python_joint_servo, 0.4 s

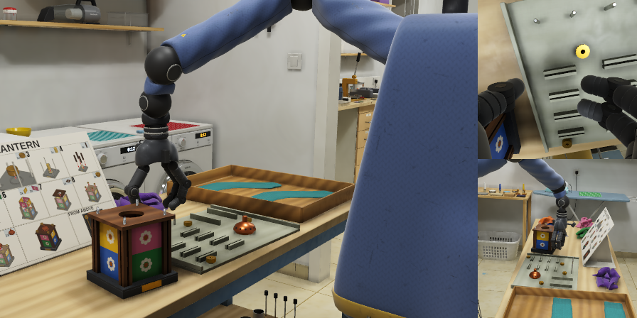R joints 120 18 -128 103 -58 22 -84, 758 -54 104, -1 0 -100, -26 -97 1, 64, tips 0 -52 177, 15 35 164, -15 35 164. Torso joints 626. Camera -242 975 506, 58 -79 -19, -80 -59 2
arm.servo_j([2.088, 0.318, -2.228, 1.800, -1.007, 0.380, -1.459])
arm.gripper.move(0.064)
arm.move_thumb(0.000, -0.052, 0.177)
arm.move_index(0.015, 0.035, 0.164)
arm.move_middle(-0.015, 0.035, 0.164)
torso.move(0.626)

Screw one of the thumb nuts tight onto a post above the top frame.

arm.servo_j([1.972, 0.391, -2.197, 1.748, -1.060, 0.287, -1.981])
arm.gripper.move(0.034)
arm.move_thumb(0.000, -0.031, 0.159)
arm.move_index(0.015, 0.024, 0.160)
arm.move_middle(-0.015, 0.023, 0.160)
torso.move(0.627)
